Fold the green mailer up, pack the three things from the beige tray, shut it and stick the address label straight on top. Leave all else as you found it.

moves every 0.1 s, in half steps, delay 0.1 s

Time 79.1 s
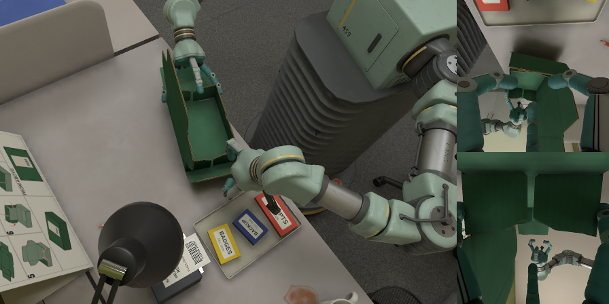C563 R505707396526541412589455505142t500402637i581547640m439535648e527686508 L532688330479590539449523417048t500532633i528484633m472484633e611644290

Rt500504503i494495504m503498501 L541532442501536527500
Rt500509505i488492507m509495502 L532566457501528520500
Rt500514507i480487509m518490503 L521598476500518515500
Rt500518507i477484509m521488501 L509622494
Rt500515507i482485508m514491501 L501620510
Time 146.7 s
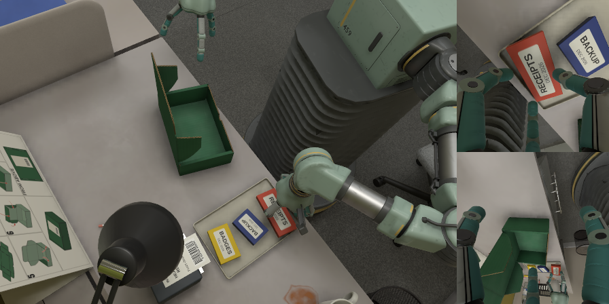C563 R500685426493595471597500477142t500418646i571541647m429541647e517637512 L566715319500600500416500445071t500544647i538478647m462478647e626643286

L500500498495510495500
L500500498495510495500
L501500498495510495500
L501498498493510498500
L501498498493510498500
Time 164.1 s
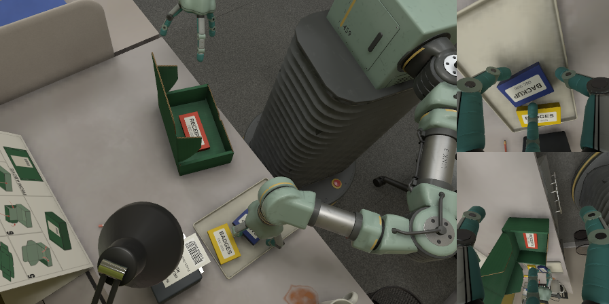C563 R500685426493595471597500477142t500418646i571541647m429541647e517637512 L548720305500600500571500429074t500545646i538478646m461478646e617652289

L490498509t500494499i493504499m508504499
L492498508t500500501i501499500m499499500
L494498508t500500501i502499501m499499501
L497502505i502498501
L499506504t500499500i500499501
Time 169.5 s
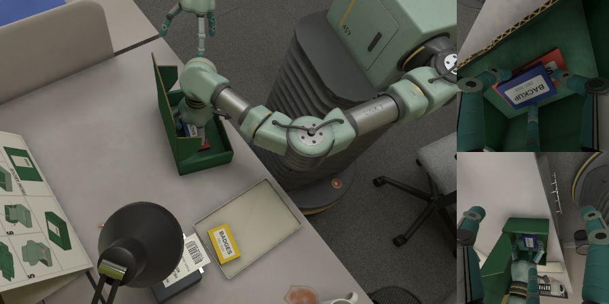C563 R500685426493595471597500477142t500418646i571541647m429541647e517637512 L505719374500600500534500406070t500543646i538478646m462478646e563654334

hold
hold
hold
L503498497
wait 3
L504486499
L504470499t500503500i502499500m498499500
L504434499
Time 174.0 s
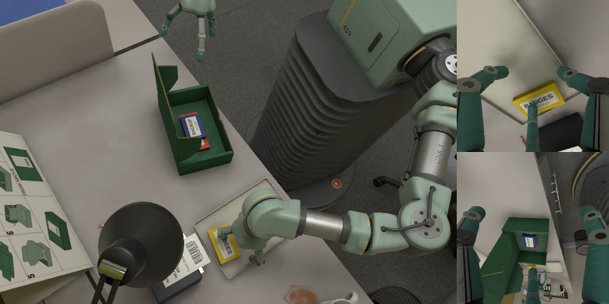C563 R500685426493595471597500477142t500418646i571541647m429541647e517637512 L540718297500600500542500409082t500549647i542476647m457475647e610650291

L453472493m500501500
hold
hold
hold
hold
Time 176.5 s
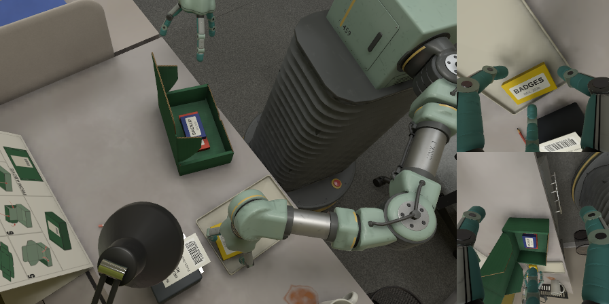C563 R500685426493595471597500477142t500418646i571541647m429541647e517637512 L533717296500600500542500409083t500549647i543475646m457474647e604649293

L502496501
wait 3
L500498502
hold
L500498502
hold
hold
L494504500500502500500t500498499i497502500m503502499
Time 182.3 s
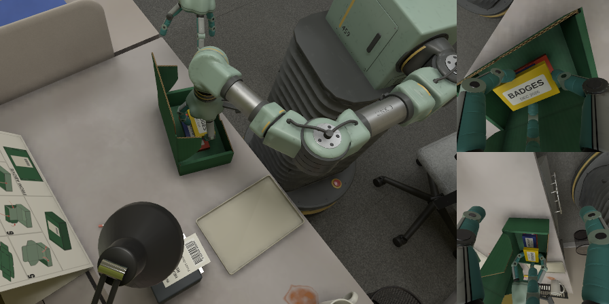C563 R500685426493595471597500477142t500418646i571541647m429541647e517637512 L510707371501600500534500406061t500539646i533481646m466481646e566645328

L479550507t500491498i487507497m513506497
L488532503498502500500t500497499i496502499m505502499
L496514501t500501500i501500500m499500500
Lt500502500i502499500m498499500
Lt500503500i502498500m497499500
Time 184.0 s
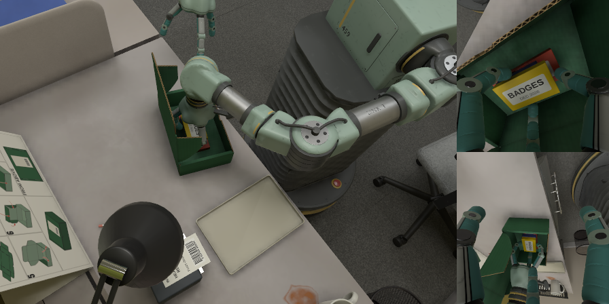C563 R500685426493595471597500477142t500418646i571541647m429541647e517637512 L506716372500600500533499406072t500544646i538478646m462478646e564651332

L504498499
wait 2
R492482494505490505500t500510501i493496500m507496500 L504484499
R482468488511482510500t500513501i490494500m510494500 L504466501t500503500i503498500m497498500
R475456482514474515500t500512500i491495500m509495500 L508428506502506501500
R473452482514472515500t500507499i491495499m508495499 L517402510503518503500t500503500
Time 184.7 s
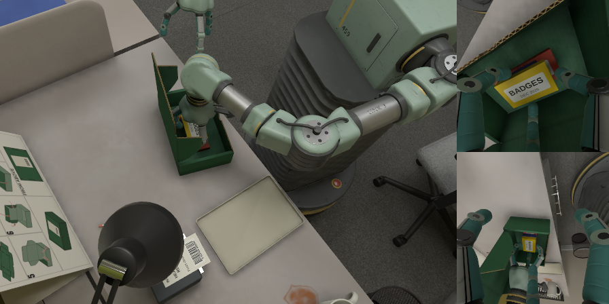C563 R498683426492596474598503483128t500429647i563536647m437536647e517636510 L506713372500600500533499406075t500546646i539477646m461478646e564649332

R473452482516470514500t500505499i491495499m509495499 L546400494505546511500
R473452482516470514500t500504500i491495500m509495500 L579418471506572517500
R475452482516472514500t500505500i490495500m510494500 L601442450508594523500
R474452480516472514500t500507500i490494500m510494500 L605460436506604523500t500501500i502499500m498499500
R474454480518472512500t500508500i496498500m504498500 L588474434504608522500
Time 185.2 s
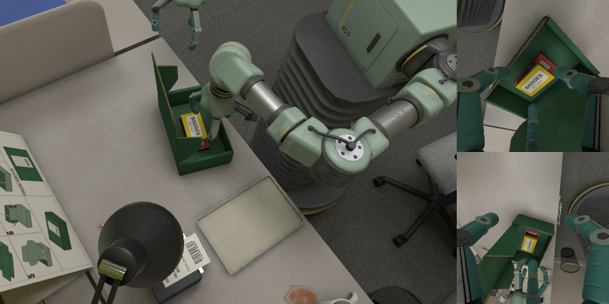C563 R491674422487597482599514505101t500437647i549528647m451528647e515626501 L518696368491599505491505401079t500548646i541476646m459477646e572639319

R470454481518470512500t500508500i496498500m504498500 L566484434499610521500t500502500
R472450478518470512500t500508500 L545492435497610519500
R472448470518472512500t500499500i495497500m505497500 L531498434496610517500t500502500i502499500m498499500
R477442452513478511500t500504500i488493499m512493499 L524500434494612518500
R484442436507486513500t500503500i500499500m501500500 L522500432495612520500t500502500m498498500
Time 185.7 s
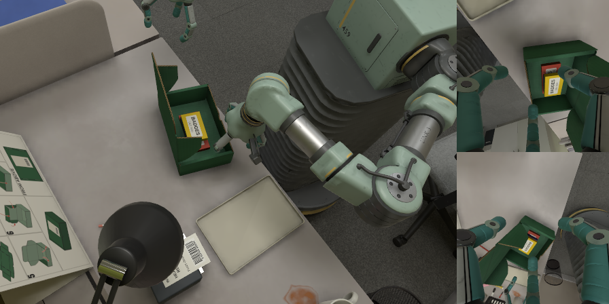C563 R485664417481598491594520527085t500446647i542525647m458525647e515616491 L529694355485598515422497437084t500550646i543475646m457475646e591637301

R492440421503492512500t500508499i495497499m505497499 L522498432493612522500
R495444417499498511500t500501500i506503500m494503500 L522498432494610524500t500502500i502499500m498499500
R496448410498500509500 L519500435493610529500
R493456409498500507500 L511504439493610529500t500503500i503498500m497499500
R490464405498500507500 L492514453495610530500
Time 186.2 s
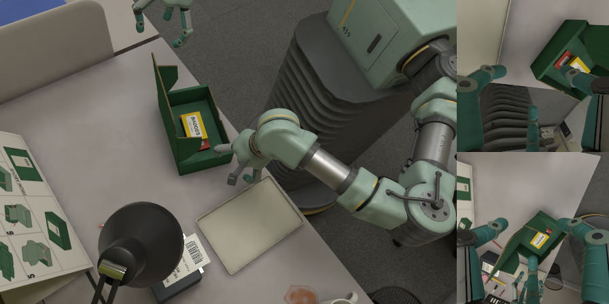C563 R482653400475596492591526532082t500450647i542524646m458524646e517607474 L533694341483596524403480512088t500552646i545474646m455474646e604637294

R488472404 L473526468495610530500t500503500i503498500m497498500
R486478405497500505500 L452538483498610532500t500503500i503498500
R484482405497500505500 L442546492498606533500t500503500m497498500
R486492415 L446556497500592531500i502499500
R490504428 L456564499500572525500
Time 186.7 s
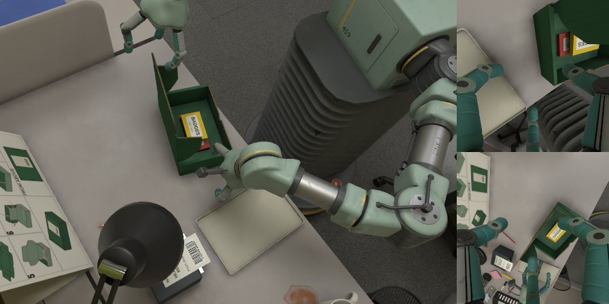C563 R479647380472596490590529532084t500450647i543525646m457525646e521605452 L526701335486593535445464575097t500557646i549472646m451472646e603641294

R494508454499500502500 L475560500500544516500
L488550501
L499540502499508504500
L501532504
L503522503
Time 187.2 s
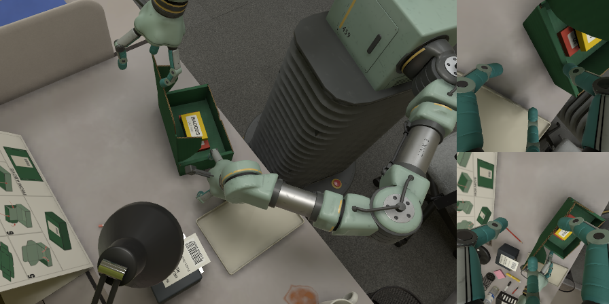C563 R478649372471595490590531532084t500450647i543525646m457525646e525607440 L521713335487591539469459586099t500557646i550471646m450471646e598648297

hold
Lt500499501
hold
Lt500497501
Lt500496501
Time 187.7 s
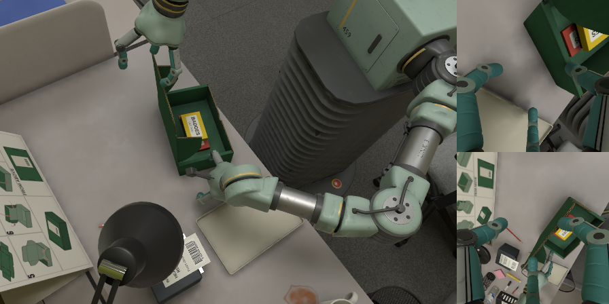C563 R478649371471595490590531532084t500450647i543525646m457525646e525607440 L521714334485591540470457585101t500561646i550471646m450471646e598650296

hold
Lt500496501
R500498506 Lt500495502
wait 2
Lt500495501
hold
R501498504 Lt500495500
Lt500494500
R499504502
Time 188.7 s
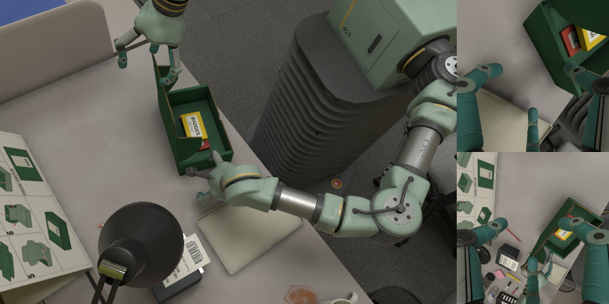C563 R478649372471595490590531531084t500450647i543525646m457525646e524607441 L521714335485590540470457585100t500559647i550471646m450471646e599650296

R496514501
R496526501
R499530502
R508528506
R521524511 Lt500494501
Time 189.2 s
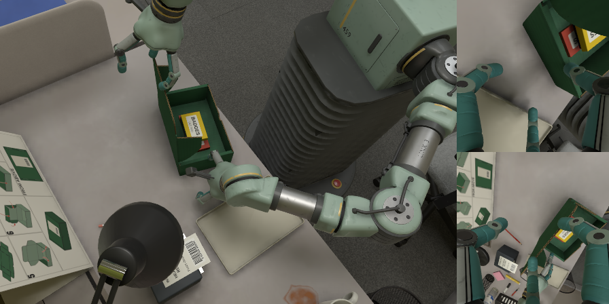C563 R477653372471595490590531531084t500450647i543525646m457525646e523609441 L521714335485590540470457585100t500559647i550471646m450471646e598650296

R537518515
R546514517
R548514519
R544518518
R537520515i500501500 Lt500493500
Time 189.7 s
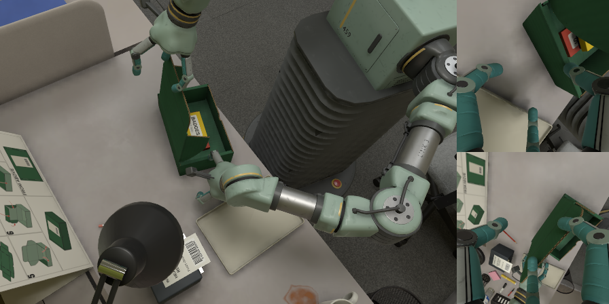C563 R485657375471595490590531531084t500450647i544524646m457524646e521609448 L521714335485590540470457585100t500559647i550471646m450471646e599650296

R526518512m500501500
R512502507
R496478501
R480456495
R471440491
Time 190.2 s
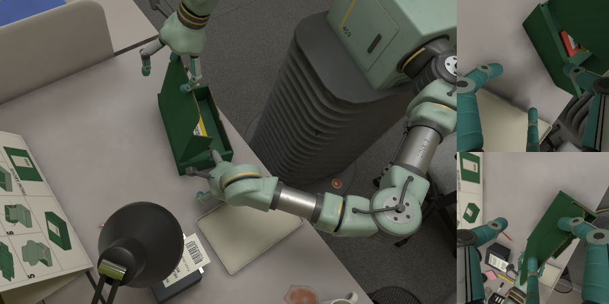C563 R488657376471595490590531531084t500450647i543525646m457525646e519610451 L521714335485590540470457585099t500558646i550471646m450471646e598650296

R471446491i500501500 Lt500494501
R481464497
hold
Lt500493501
hold
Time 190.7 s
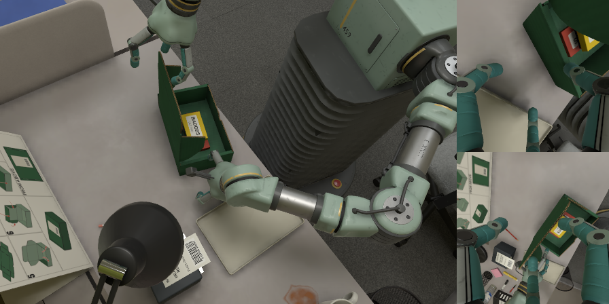C563 R483649374471595490590531532084t500450647i543525646m457525646e523606446 L521714335485590540470457585100t500559647i550471646m450471646e598650296

hold
R500494502
R498492500
hold
hold
hold
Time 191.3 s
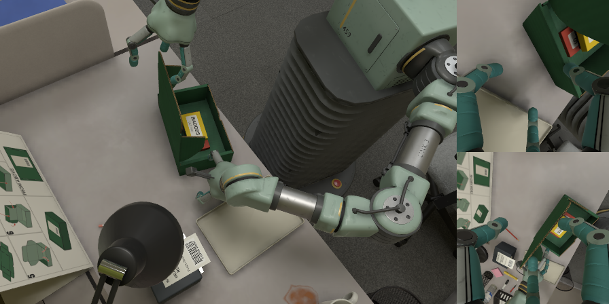C563 R483649374471595490590531531084t500450647i543525646m457525646e523605446 L521714335485590540470457585099t500558647i550471646m450471646e598650296

R494510500
R487520497
R487530499
R494530501
R512526507
R528522511
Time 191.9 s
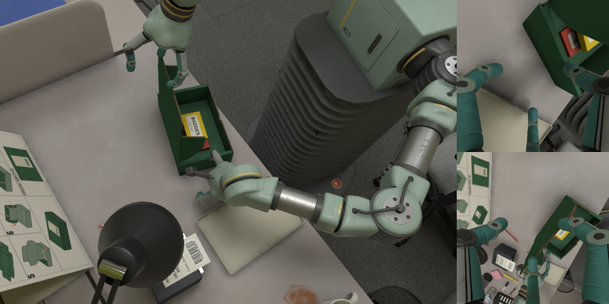C563 R481653373471595490590531532084t500450647i543525646m457525646e522608445 L521714335485590540470457585099t500558647i550471646m450471646e598650296

R541528516i500501501 Lt500493500
R544534518
R542540518i500503501m500504501
R535546516i499505502
R524548512m499506502
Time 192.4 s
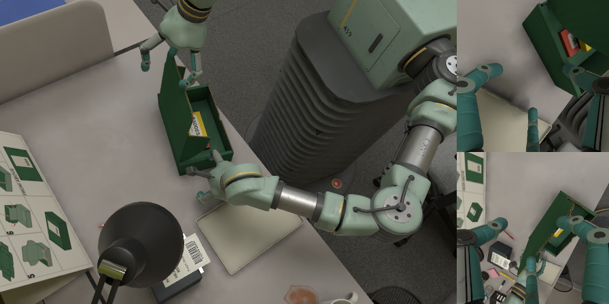C563 R489654376471595490590531531082t500450647i544522645m457522645e521607450 L521714335485590540470457585099t500557646i550471646m450471646e598650297

R510542508i499505502
R497508503
R487472497i500501501
R476446494
R471438491i501499501
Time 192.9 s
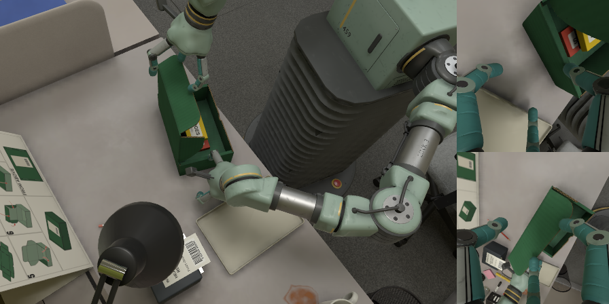C563 R491658377471595490590530532085t500450647i543527647m457527647e519609452 L521714335485590541470457585099t500558646i550471646m450471646e598650297

R476452496m500498500 Lt500494501
Ri500498499
Rm501498499
Lt500493501
hold
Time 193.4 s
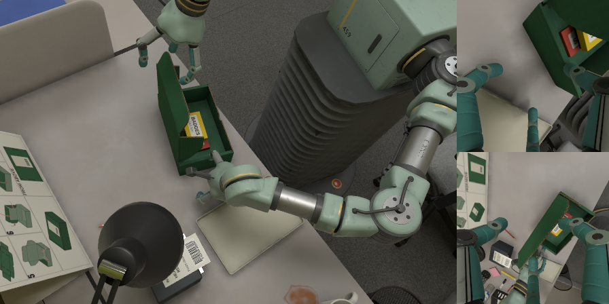C563 R487650375471595490590531532085t500450647i543526647m456526647e522605449 L521714335485590540470457585100t500558646i550471646m450471646e598650296

R500498502
R500502500
R498512500
R496520501
R496524501
R505524505
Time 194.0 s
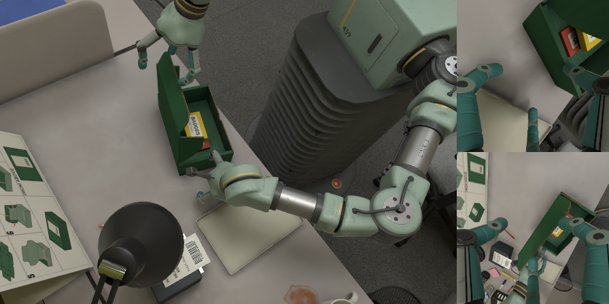C563 R487652375471595490590531532084t500450647i543526647m457525646e522606449 L521714335485590540470457585099t500558647i550471646m450471646e598650296

R517524510
R530528513
R537538515
R535552514
R528562511
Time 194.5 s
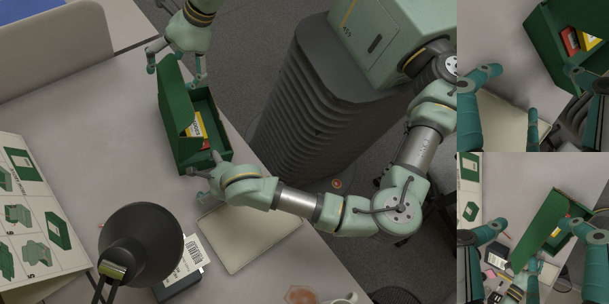C563 R492658377471595490590531531084t500450647i543525646m457525646e520608452 L521714335485590540470457585099t500558647i550471646m450471646e598650296

R517568508500498498500
R503564503501498496500m499500501e481550499
R492558500503500487500t500502500i497498500m503498500
R485548498507500478500t500507499i492495499m508495499
R483542496509500471500t500511499i486491498m514491498
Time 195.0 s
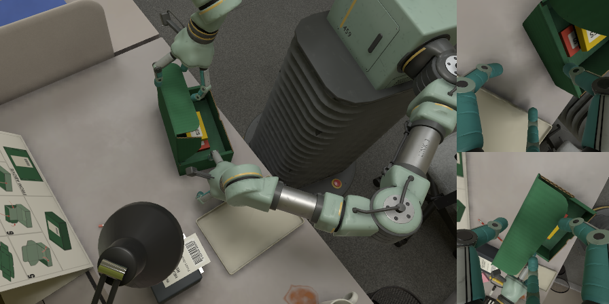C563 R494670378475596491591527532082t500451647i543525646m458525646e516616453 L521714335485590540470457585099t500558647i550471646m450471646e598650297

R489538497511500468500t500517497i478487495m521487495
R494532500511500468500t500514497i482490496m517490496
R499530502511500470500t500506500i494496500m506497500
R499524502509500477500t500508499i495496500m505496500
R503520503t500509499i494496500m506496500
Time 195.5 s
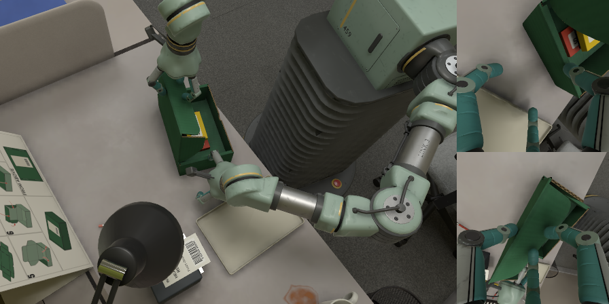C563 R492677377496600499594504533042t500467645i522514643m477514643e517621446 L521714335485590540470457585099t500558647i550471646m450471646e598650297

R505518503501500496500t500510498i492495498m508495498 Lt500493500
R505516505499500504500t500510498i491494497m509494497
R505512505498500507500t500507499i495495499m505495499
R503508503t500503501i500498501m500498501
Rt500500501i504500502m497500502
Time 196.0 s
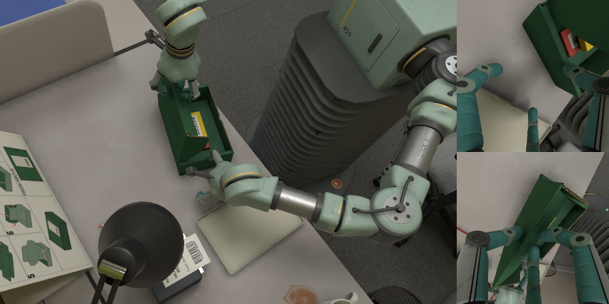C563 R493679377497600499594503533026t500475644i516511642m484511642e517622445 L521714335485590540470457585099t500558646i550471646m450471646e598650297

Rt500498501i506501502m495501502
Rt500500501i504500502m496500502 Lt500494501
Rt500500501i504500502m496500502
Ri503500502
R503502503m497500501
R514500507499500502500t500499500i504501501m495501501
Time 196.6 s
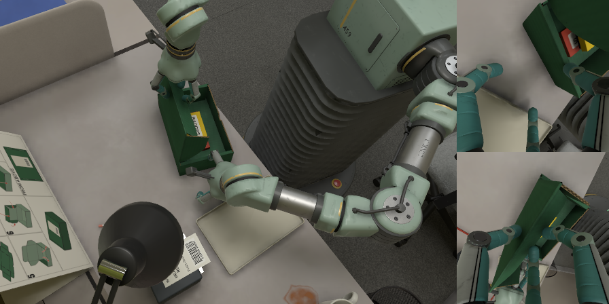C563 R493680377497600499594504533034t500472646i520513645m481513645e517622445 L521714335485590540470457585099t500558647i550471646m450471646e598650297

R525500510498498507500t500497500i506502501m494502501
R535502514496498509500t500494500i510504501m491504501
R539506517495500512500t500497500i507502501m493503501
R539512517495500514500t500496500i509503501m491503501
R539516517495500514500t500497500i508502501m492503501
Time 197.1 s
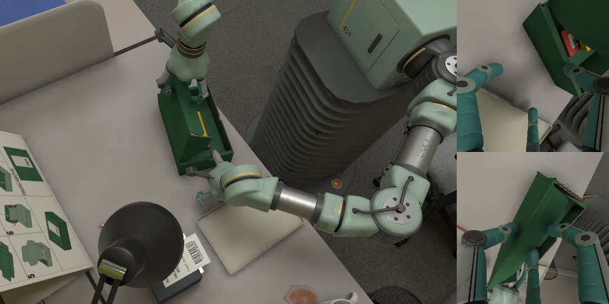C563 R498680379492600497594509534050t500465647i527517646m473517646e515622450 L521714335485590540470457585099t500558647i550471646m450471646e598650296

R537520515495500514500i508502501
R535524514493500514500t500499499i506501500m496502500
R532528512495500514500m499500500
R530530513495500512500t500501500i503500500
R526532512495500512500t500503500i497498499m504498499
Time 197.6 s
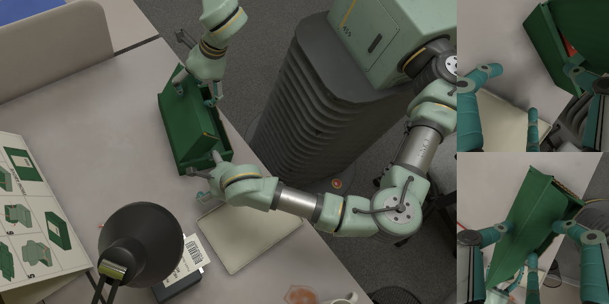C563 R505684382481598493592520533065t500459646i535520647m465520647e514624456 L521714335485590540470457585099t500558647i550471646m450471646e598650296

R523532511495500512500t500508499i489494498m510494498
R521532509497500511500t500513497i484491496m515491496
R519532510497500511500t500511498i488492497m511493497
R517530508497500511500t500505499i496497499m503497499
R514526507496500509500t500498501i506502502m493503502 Lt500494500
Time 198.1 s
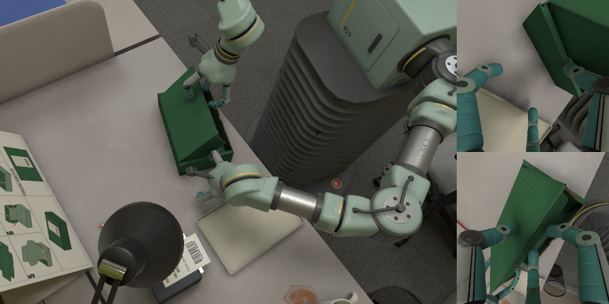C563 R509690383472596490590529532044t500466645i524515644m477515644e513627458 L521714335485590540470457585099t500558647i550471646m450471646e598650297

R510518506t500494501i511505502m489505502
R503512503t500493501i512505502m488505502
Rt500495501i510503501m491504501 Lt500495501
Rt500497501i507502501m493502501
Ri505500501
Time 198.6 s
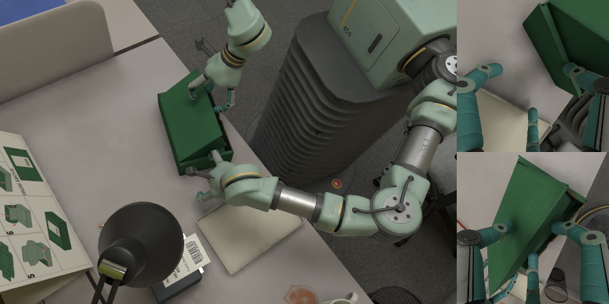C563 R512694384468594488589534532064t500459646i534521646m466520646e512629458 L521714335485590540470457585099t500558646i550471646m450471646e598650297

Ri502499500m499500500
Rt500505499i494495499m507496499
R501508504499500504500t500507498i491494498m509495498 Lt500494501
R505522505496500509500t500507499
R512534507495500514500t500505499i495497499m504497499
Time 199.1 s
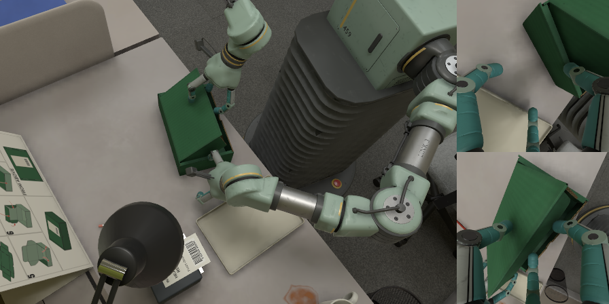C563 R511694384468594488589534531064t500459646i534520646m467520646e512629458 L521714335485590540470457585100t500558647i550471646m450471646e598650297

R512542507494500516500t500502500i501499500m499500500
R512542507495500514500t500496500i507502501m493503501
R512540507498500509500t500494501i508503501m492504501
R512532507503500497500t500492501i511504501m489505501
R517522508508500482500t500493501i510504501m490504501
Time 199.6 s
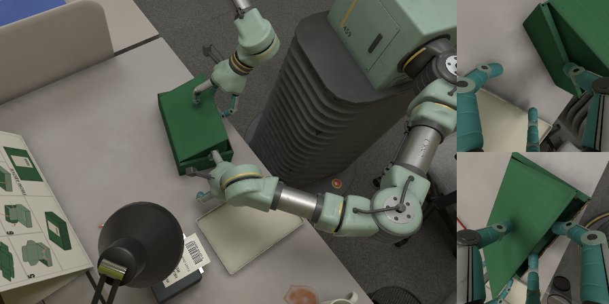C563 R514701385459590485585543530067t500457646i535522646m465521646e512633457 L521714335485590540470457585099t500558647i550471646m450471646e598650297

R519518510511500470500t500494500i509502500m495502500
R519516510513500462500i506501500m498500500
R519518510514500459500t500499500i501500500 Lt500494500
R517520508514500457500t500507499i492496499m507496499
R512520507511500464500t500510499i489495499m508495499
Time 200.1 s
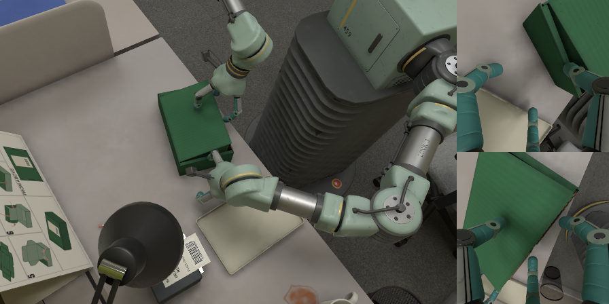C563 R518705386476597492591525533087t500447646i545525647m457524647e511637457 L521714335485590540470457585099t500558647i550471646m450471646e598650297

R507518504508500475500t500511499i490495499m508495499
R503512503505500486500t500501501i503502501m496502501
Rt500497501m494504501
hold
Rt500496501i502501500
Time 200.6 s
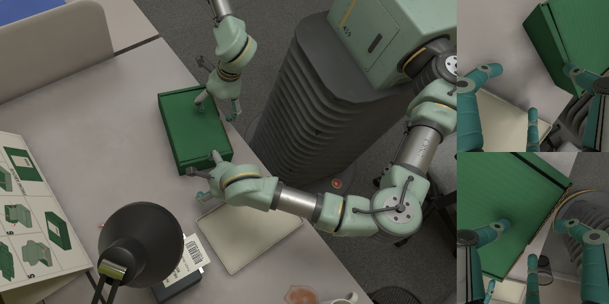C563 R520708387493600497594508533075t500454646i540523647m461522647e511640457 L521714335485590540470457585099t500558646i550471646m450471646e598650297

hold
Rt500496501
R498500500t500494501i502501500m498501500 L503504503t500497501i502499500m498499500
R498484500t500493501 L503478503
R494464501500500498500t500502501i496498500m504498500 L505448505t500493501i495503501m505503501
R475460508494500493500t500511500i490494500m510494500 L503418505t500487500i489506500m511506500
R457466519486500487500i490494500m510494500 L504402501496496499500t500490499i489506500m511506500
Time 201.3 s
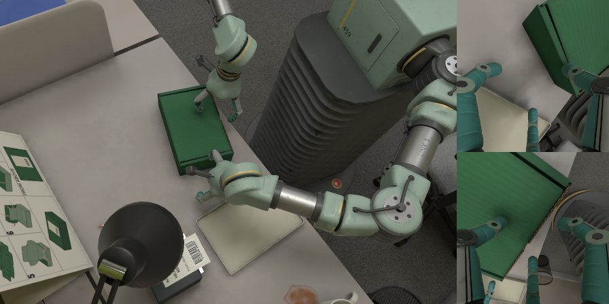C563 R520707387493600498594507534083t500449647i542524647m458524647e511639457 L521712335486591539470458586098t500555647i550471646m449471646e598648296

R442478525481500482500t500513499i489494500m511494500 L502408485490488502500i490506500m510506500
R435484527479500481500t500513500i489493500m511494500 L497424466483478504500t500493500i490506500m510506500
R432488526479498481500t500510500i493496500m507496500 L495450448477470508500t500489500i490506500m510506500
R432488526479498483500t500505499i493496498m507496498 L492470436474464511500t500489500i490506500m510506500
R432488526477498483500t500504500i496498500m503498500 L492482430473460515500t500488500i490506500m510506500
